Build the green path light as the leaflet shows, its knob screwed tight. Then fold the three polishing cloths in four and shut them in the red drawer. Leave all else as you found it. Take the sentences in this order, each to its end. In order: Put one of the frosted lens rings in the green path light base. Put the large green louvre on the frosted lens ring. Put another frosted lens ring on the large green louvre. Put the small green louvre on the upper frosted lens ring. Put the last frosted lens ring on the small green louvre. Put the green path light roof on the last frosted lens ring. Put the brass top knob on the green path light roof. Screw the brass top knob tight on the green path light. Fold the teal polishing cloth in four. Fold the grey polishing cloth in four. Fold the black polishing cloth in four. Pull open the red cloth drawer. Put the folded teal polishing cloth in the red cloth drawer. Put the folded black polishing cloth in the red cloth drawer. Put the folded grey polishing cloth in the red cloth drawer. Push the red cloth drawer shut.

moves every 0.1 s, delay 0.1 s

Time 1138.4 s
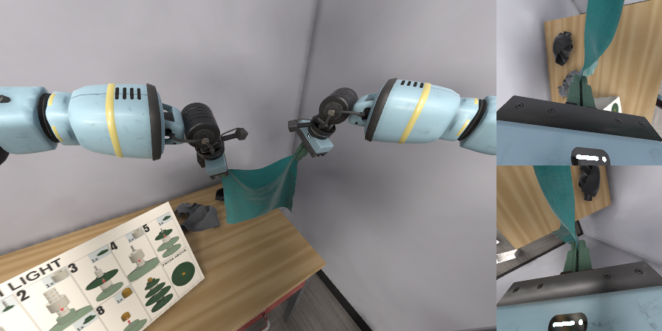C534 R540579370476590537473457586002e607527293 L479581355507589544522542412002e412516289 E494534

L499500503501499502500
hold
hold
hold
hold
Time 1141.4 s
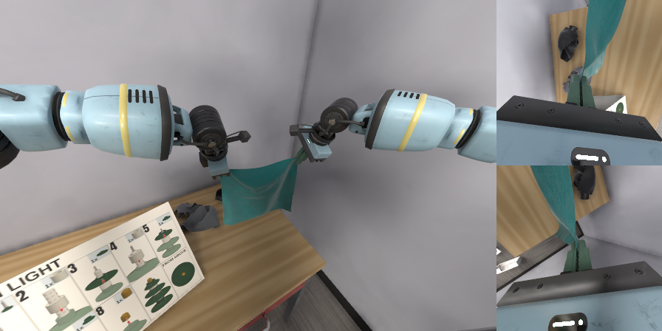C534 R541582371475589538478457587002e607527293 L478582356503589545522544413002e414515289 E494534

hold
hold
hold
hold
R494504499500498500500 L495504494500498500500
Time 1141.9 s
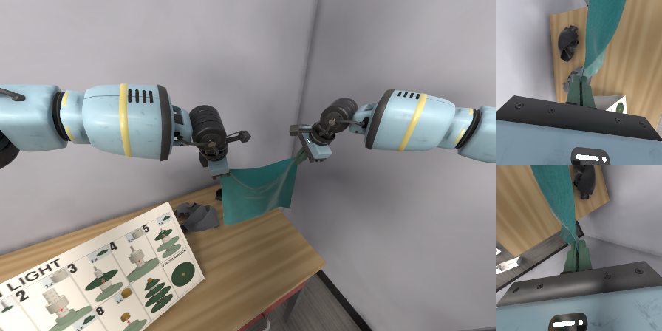C534 R541582371475589538478457587002e607527293 L478582356503589545522544413002e414515289 E494534

R489508499500496500500 L491508488500496500500
R487510498500496500500 L488510486500496500500
R487509498500496501500 L488509486500496500500
R488510498500495501500 L489509486500495500500
R490510497500496500500 L491510486500495500500
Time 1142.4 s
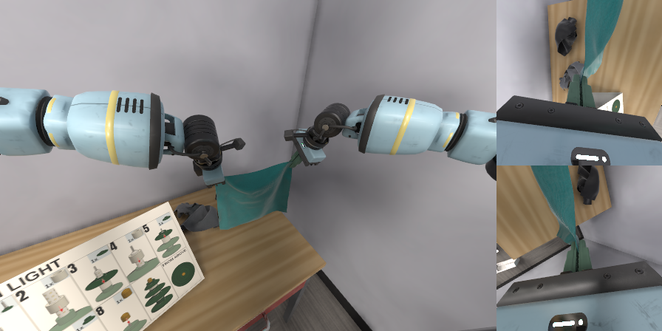C534 R535586370472589536472457586002e605530296 L473586349501589545528543414002e408515287 E494534

R496512493500498500500 L496512486
R502514488499499500500 L501514486499499500500
R505515486e508501495 L505515486
R506515486499500500500 L506515486499500500500
R506515486498500499500 L506515485498500499500
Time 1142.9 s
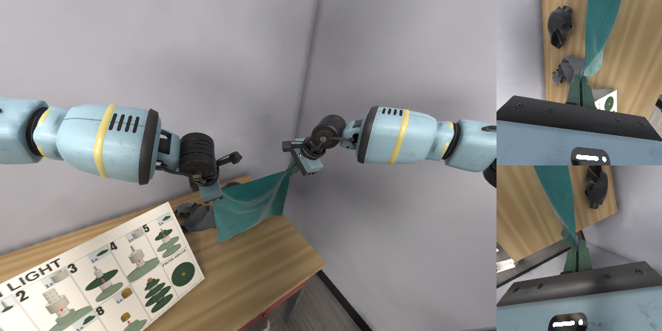C534 R535593365471589534469457585002e607531294 L473593342499589545531543415002e408516288 E494534

R506516485 L506515485
R507513483498500499500 L507513483499500499500
R508510479 L509511480498500499500
R510509478498500499500 L510509478e507498501
R510509478497500499500 L510509477498500500500
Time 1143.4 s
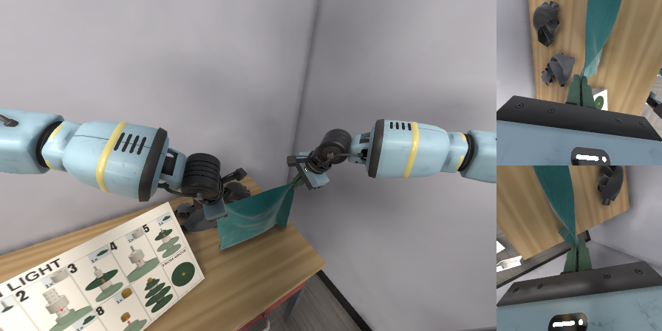C534 R539600355473591531468461586002e613533290 L477600332501591542532539414002e410518289 E494534

R510509478 L509509478497500499500
R510511478497500499500 L509511478
R509509478497500499500 L510509479498500499500
R509509478 L510509478498500499500
R509511479498500499500 L509510479497499499500
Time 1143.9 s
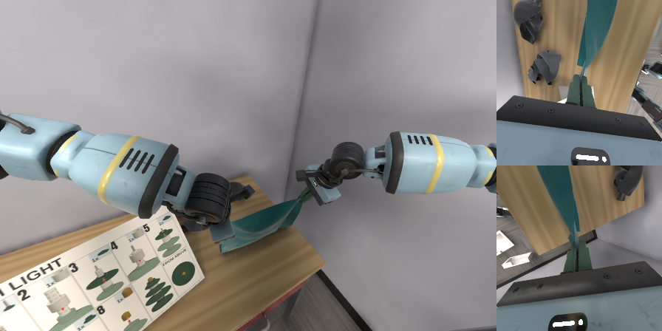C534 R544606344474593527468465588002e620536284 L482606321502593538532535412002e413520291 E494534

R509512481497500499500 L509511481
R509512482496500499500 L508512482497500499500e510503504
R509512482497500499500e508502492 L508512482497500499500
R508512481497500499500e509502491 L509511481497500499500
R508511481e508504491 L509511481498500499500
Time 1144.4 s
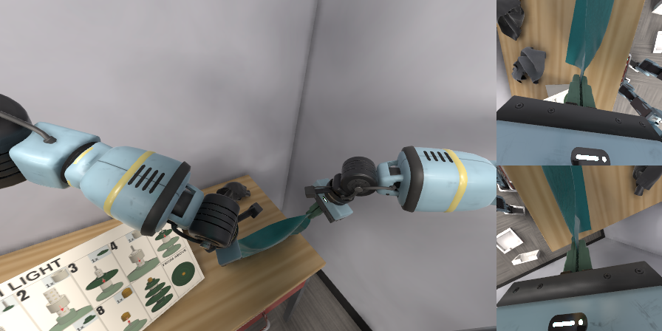C534 R549612333476594523467470589002e625538279 L487612309503594533533530411002e418522293 E494534

R509512481497500499500 L508512482498500499500
R509512482497500499500 L508513482497500499500
R509512482497500499500 L508511482497500499500
R508512481497500499500 L509512481498500499500
R508514481498500499500 L509514481498500499500
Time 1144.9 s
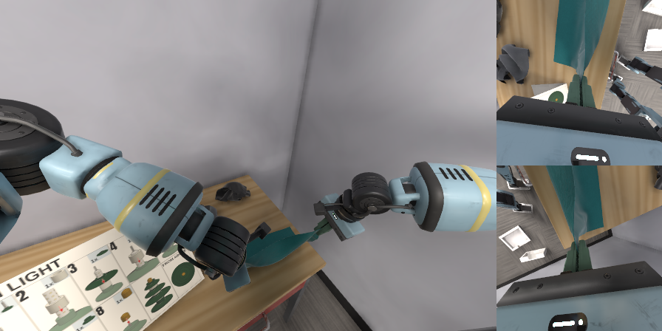C534 R553618322477596518466475591002e629541274 L492618299505596529533526409002e424527296 E494534

R509516481498500499500e508513489 L508516481498500499500
R509517481497500499500e509514488 L508517481498500499500
R508517481e507510489 L508517481498500499500
R508518481498500499500 L508517481497500499500
R508516482498500499500 L508516482
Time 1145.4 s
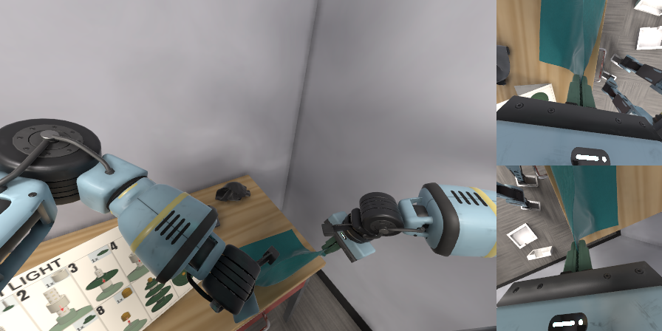C534 R558627312478596515466478592002e633547268 L496627289507596525533522408002e431535298 E494534

R505509489 L505510489
R502503496
R500501500499500500500 L500500500499499500500
hold
R499500500
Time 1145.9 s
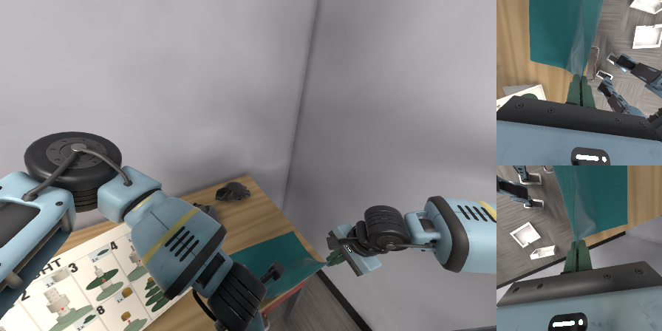C534 R560631308479597513466480592002e634548267 L498631285507597524534520408002e433538299 E494534

hold
hold
hold
hold
R498502508499501498500 L495501508498500501500
R495503516499501496500 L491503515497500501500e488496499
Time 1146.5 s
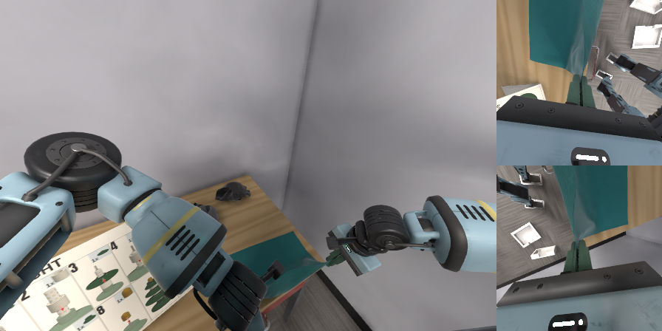C534 R559631310480597513466481592002e633548269 L497631287506597523534519408002e432538299 E494534

R494504520498501495500 L490504518496499501500
R494504520498500495500 L490504518496499501500
R494503517498500497500 L492503517496499501500
R495503515499500498500 L493503514497500501500
R496503514499500498500 L494503513497500501500
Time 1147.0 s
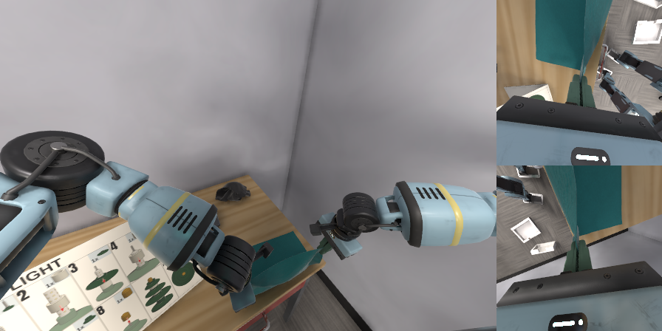C534 R556633319487599510465486593002e625547280 L492633296504599516534514407002e426537298 E494534

R496503514499501498500 L494503513497500500500
R495503514498501498500 L494503514498500500500
R495503515498500498500 L494504514498500500500
R495505514 L495505514498499500500
R495507513499500499500 L495507513498499501500
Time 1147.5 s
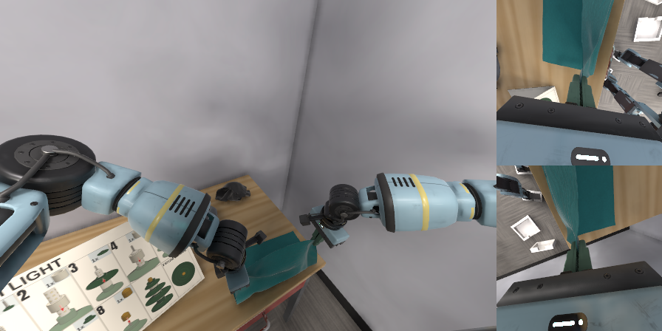C534 R554635327490599507465490593002e619547287 L489635303503599512535510407002e422539298 E494534

R496507513 L495507513e499503500
R496507514500500498500 L495507513499500500500e499502500
R495507514 L495507514499500500500
R495508513 L495509513
R496509512499500499500 L495509512499500500500
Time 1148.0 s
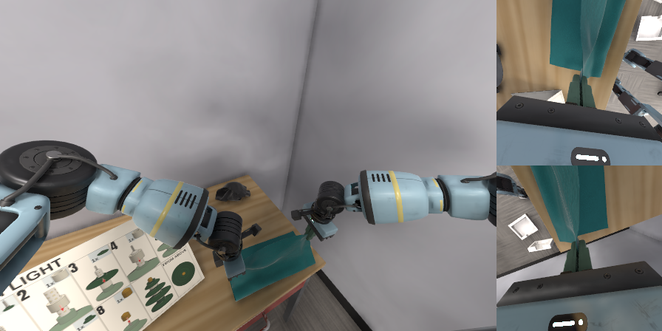C534 R551639334492600506465491593002e613549293 L486639311502599510535508407002e421542298 E494534

R496511510 L496510510
R496511509 L496511510499500500500
R497511509 L497512509
R497511510499500500500 L497511509499500499500
R496512509 L497511509
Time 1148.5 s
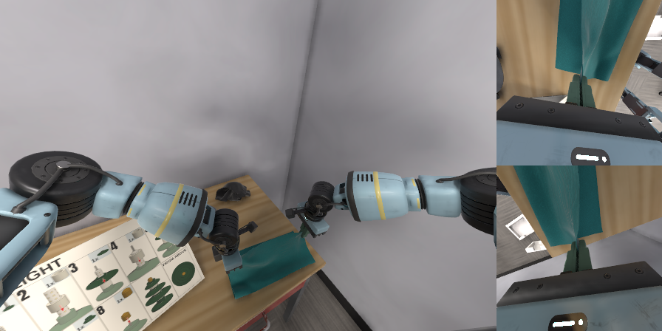C534 R549645340493600505465493593002e607553297 L484645316503600508535507406002e420547298 E494534

R497514509 L497514509
R497517508499500499500 L497517508499500500500
R498518508 L497518508
R497517508 L497517508
R498510505 L498511505
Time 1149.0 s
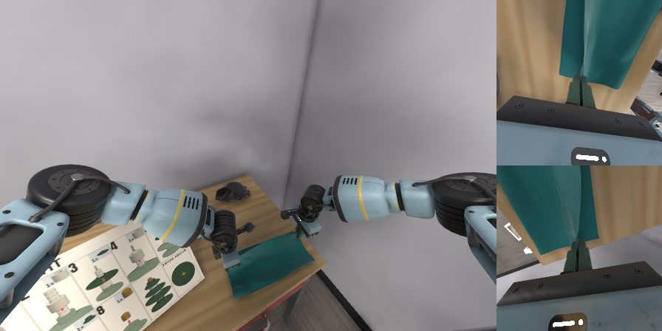C534 R547654344494600503465495594002e601559300 L483654320503600507535505406002e421554298 E494534

hold
hold
hold
hold
hold
R500504501498500500500 L500504501499500499500
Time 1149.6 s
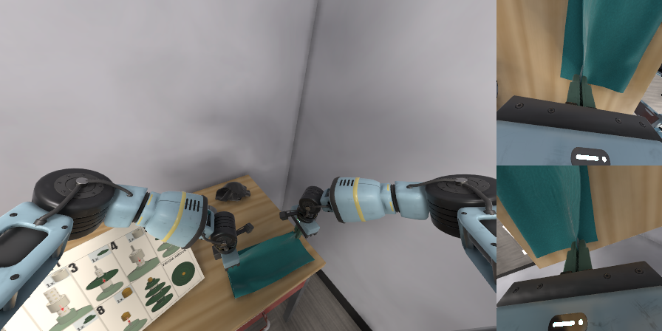C534 R547655345494600504465494594002e601559300 L482655321503600507535506406002e421554298 E494534

R499508503 L499507502498500499500
R499510504498500500500 L498509502498499499500
R498509504498500500516 L498508503498499499516
R498505505 L498506505
R497502507500500500527 L497502508500500500534
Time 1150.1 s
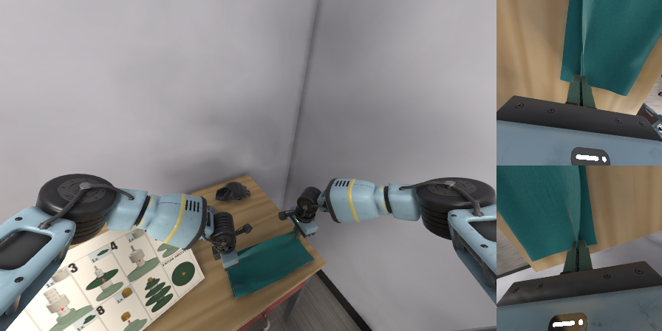C534 R546659347494600500465498594016e597563301 L482659322504600504535502406009e421558298 E494534

R497500509 L497499509
R497500509 L497500509
R498499507 L497500506
R498498504 L498499504
R499496503 L499496504
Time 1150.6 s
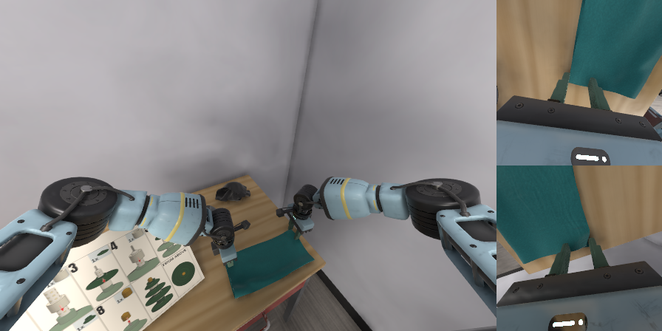C534 R545659351494600500465497594036e594564303 L480659326504600504535502407036e421559298 E494534

R498494504501500500500 L499494504501500500500
R498494506 L498493505
R498492505502500500500 L498492505502500501500
R500485503503500501500e506488500 L498485503503500501500e500484501
R501478501504500502500e511483497 L499478500504500502500
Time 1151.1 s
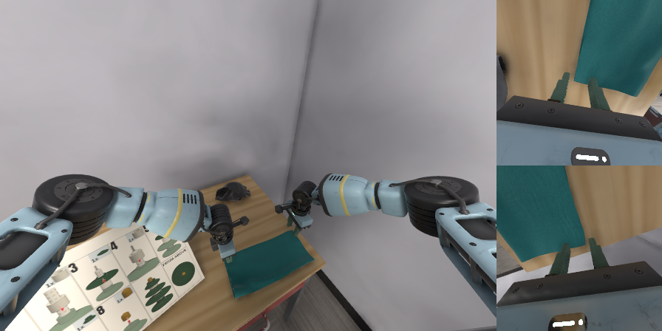C534 R544655353494600503465495594036e595560303 L479655328503600506535505407036e420554298 E494534

R501474500504500502500 L499474500504500502500
R501477500504500502500 L498477499503500502500
R500486500 L498486499502500501500
hold
L500500501
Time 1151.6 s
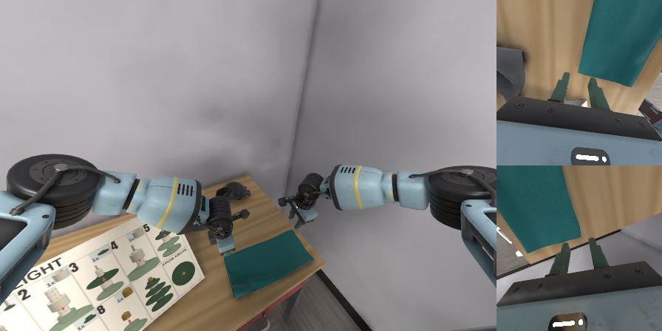C534 R544645354491599509465488593036e600555301 L478645329501599512535511407036e419547298 E494534

hold
hold
hold
R501501498499508500500 L500491497500499498500
R502502495498515500500 L500482494500498497500
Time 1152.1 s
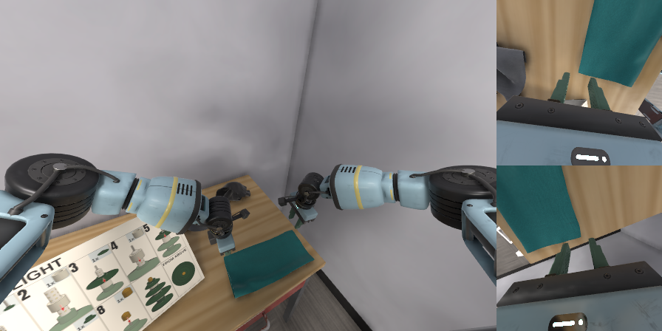C534 R545645353491599509470489595036e600555301 L478643328502599512536511407036e418546298 E494534

R502501494498518500500 L499478492500498496500
R502501494498518500500 L499479491499498496500
R501502494498517500500 L499479492499498496500
R501502494498517500500 L499479493500498497500
R502502493498518500500 L498479493500498497500
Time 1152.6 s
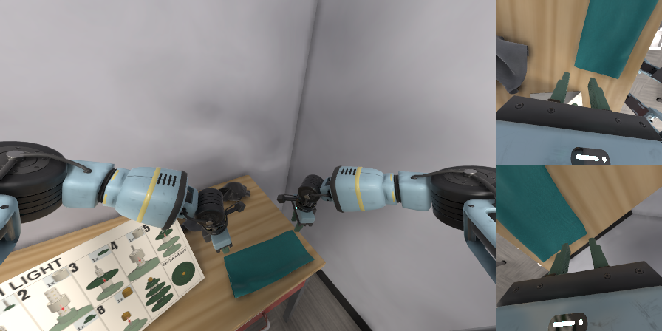C534 R545646350494600507502493600036e600555301 L478632324508599512540508409036e410539295 E494534

R502501493498518500500 L499479492499498496500
R502501494498517500500e500497501 L499479492499498496500
R501502494498517500500 L499479493500498496500
R501502494498517500500 L499479493500498497500e490486493
R501501494498517500500 L499478493499498497500e490486492
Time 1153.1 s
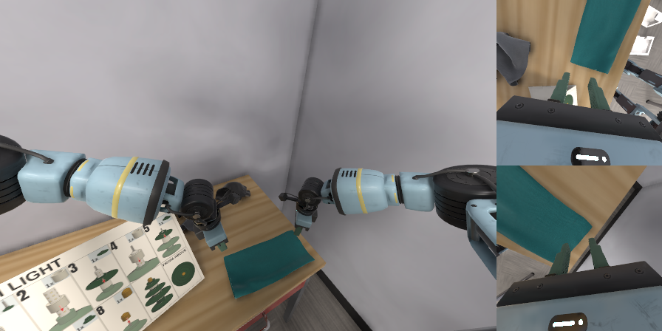C534 R546646346496600505535497594036e601554300 L477620320515598512544505410036e403532291 E494534

R502501493498518500500 L500479492499498496500e489489492
R501502493498518500500 L499480492499498496500
R501502494498517500500 L499479492500498496500
R501501494498517500500 L497479492500498496500
R500504494499515499500 L490480489501497496500
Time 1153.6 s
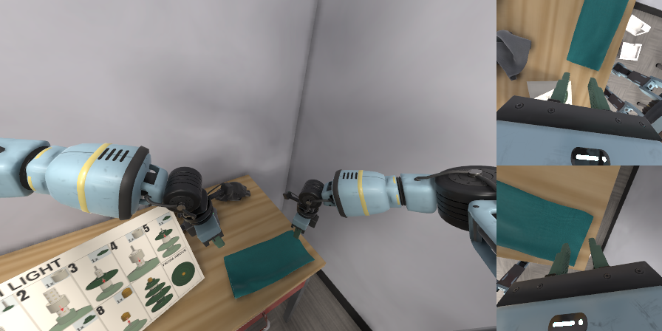C534 R547647342498600502564500577036e602554300 L476608315522597512548500412036e396526286 E494534

R500506494499513499500 L482481485503496495500
R499507494499513500500 L477481484504495495500
R499507494499513500500 L476482483503495495500
R499507494500513500500 L478482483503495494500e469496469
R500507495500513499500 L478482484504495494500
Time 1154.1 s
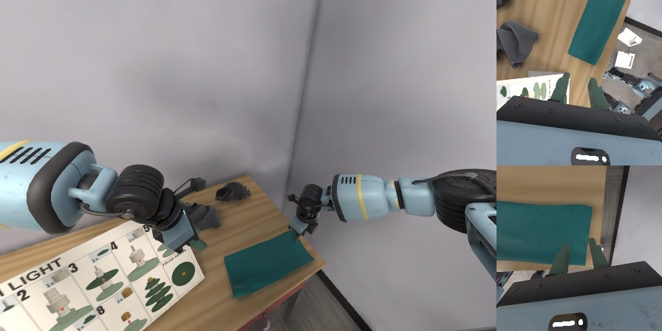C534 R547651339499600501581500558036e602556300 L465597307530593521555501417036e379523272 E494534

R500507495499513499500 L477482484503495495500
R499507494499513500500 L477482483503494495500
R500507495500513500500 L478482483503495495500
R500507495500512500500e498501501 L479483485503496495500
R500504497499507500500 L487489491502497497500
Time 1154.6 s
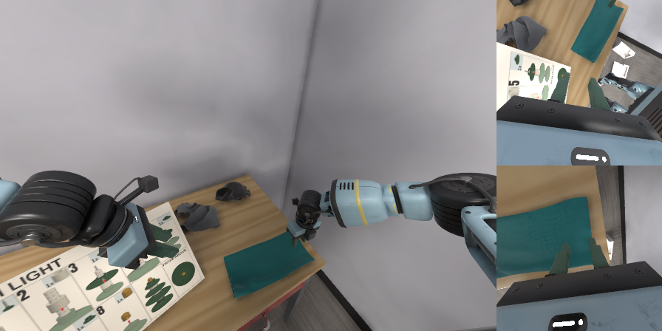C534 R547655336500600500593500537036e601558300 L452587298537588530563500423036e362527251 E494534

hold
hold
R500501500
hold
hold
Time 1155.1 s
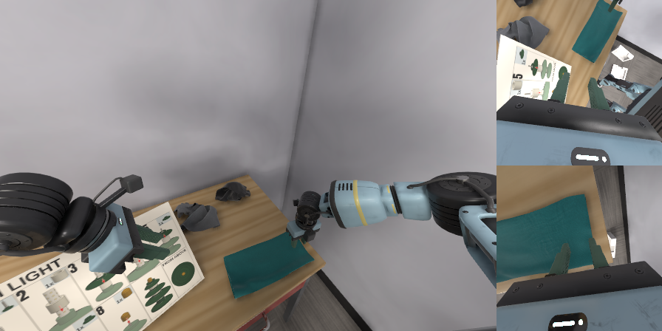C534 R546655336500600500594500535036e601558300 L451586297537588531564500423036e361528249 E494534

L499500500
R500500499 L499500500
hold
hold
hold
R499508500
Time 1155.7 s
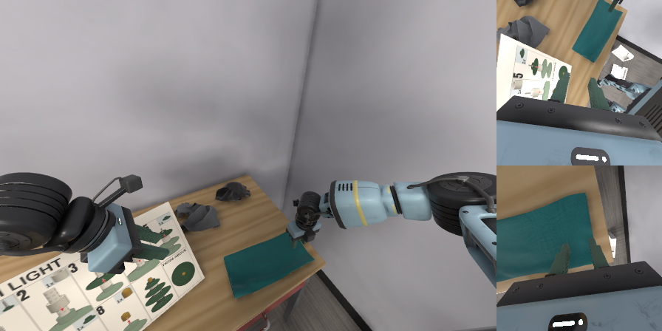C534 R546655336500600500594500535036e601558300 L451586297537588531564500423036e361528249 E494534

R499515501501501499500
R500512500
R499503500500500500500
hold
hold
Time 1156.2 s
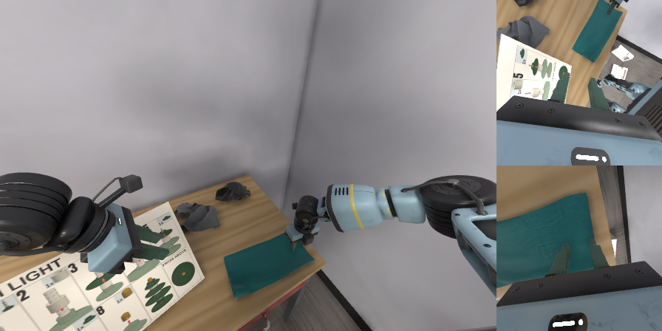C534 R546659336501600500594499534036e599560301 L451586297537588531564500423036e361528249 E494534

hold
hold
R501500501
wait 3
R500501500
R500503500
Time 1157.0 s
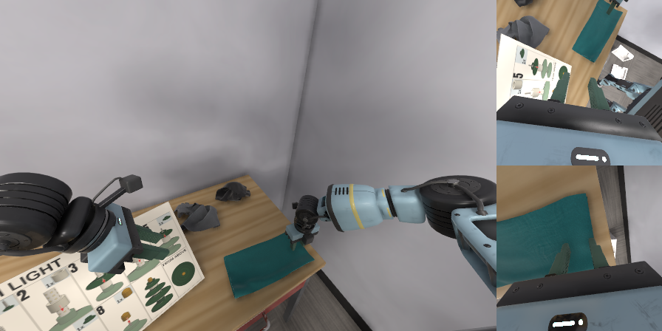C534 R546659336501600500594499534036e599561301 L451586297537588531564500423036e361528249 E494534

R500504500
R500504500
R500503500
R500503500
R500504500500499501500
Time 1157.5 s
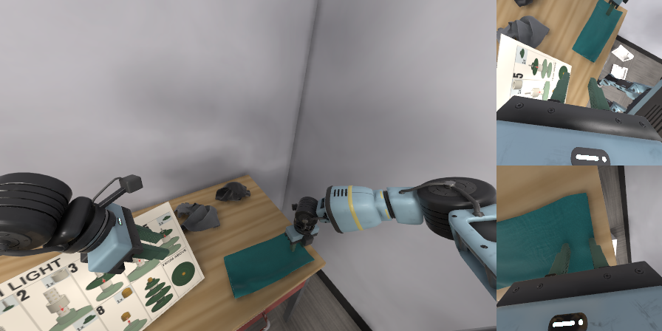C534 R546661336501600500594499534036e599562301 L451586297537588531564500423036e361528249 E494534

R500504500
R500504500
R500500500
hold
hold
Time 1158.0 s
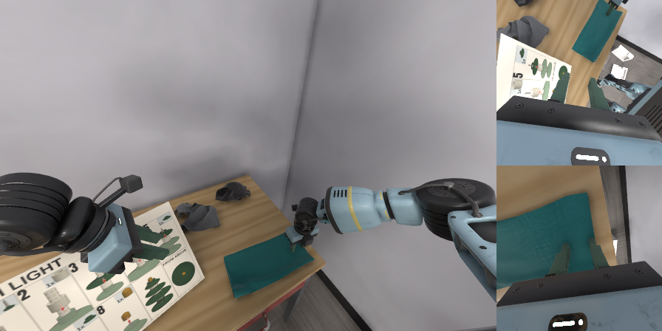C534 R546662336500600500594500535036e599562301 L451587297537588531564500423036e361528249 E494534

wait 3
R500501500
R500502500
hold
R500502500
R500503500500500500490
hold
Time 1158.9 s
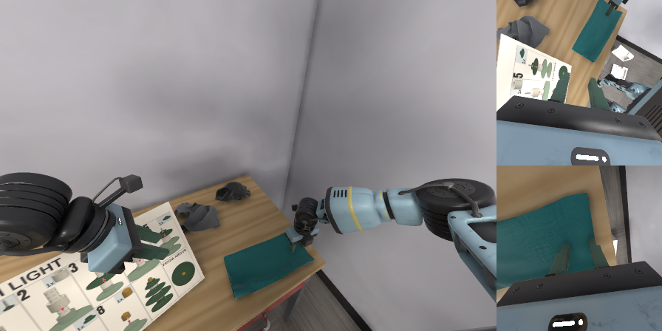C534 R546662336500600500594500535031e599562301 L451586298537588531564500423036e361528249 E494534

hold
hold
R500503499500500500490
hold
hold
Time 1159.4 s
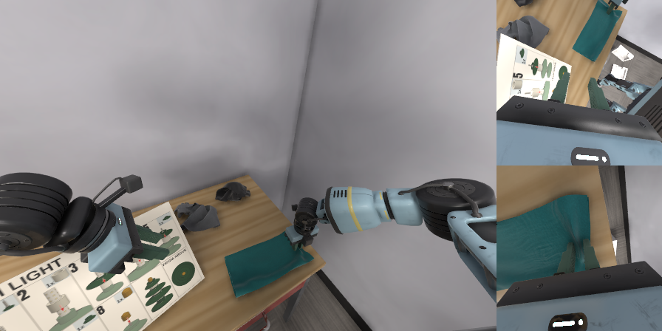C534 R546662336500600501594499535017e599562301 L451586297537588531564500423036e361528249 E494534

hold
R500503499499500500492
hold
hold
hold
R499502499500500501495
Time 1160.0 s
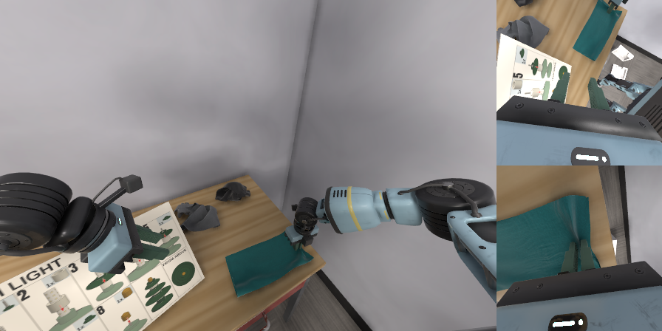C534 R546662336500600500594499535008e599562301 L451586297537588531564500423036e361528249 E494534

hold
R500503499
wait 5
R499496500
R499491499
R499488499
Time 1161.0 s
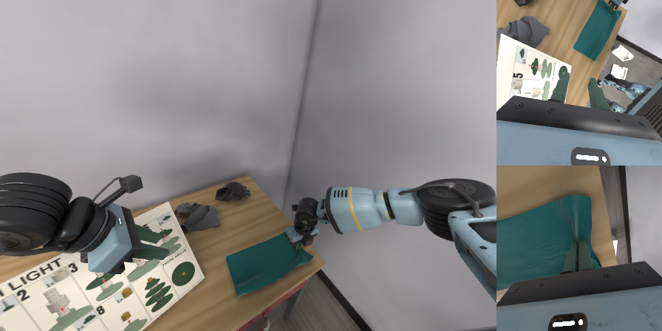C534 R546661336500600500594500535002e600561300 L451586297537588531564500423036e361528249 E494534

R498487499
R498487500
R499488500
R499492500
hold
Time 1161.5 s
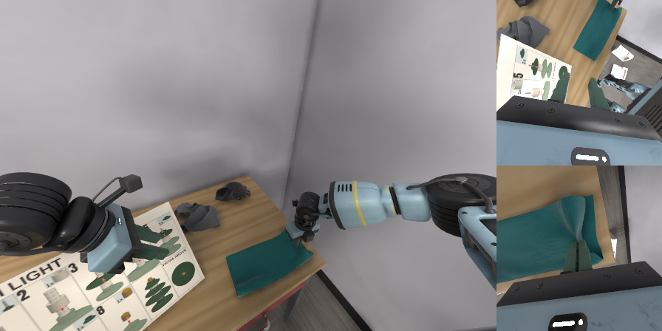C534 R545654336500600500594500535002e601558300 L451586297537588531564500423036e361528249 E494534

R500501499
hold
hold
hold
R500504500
R501508500
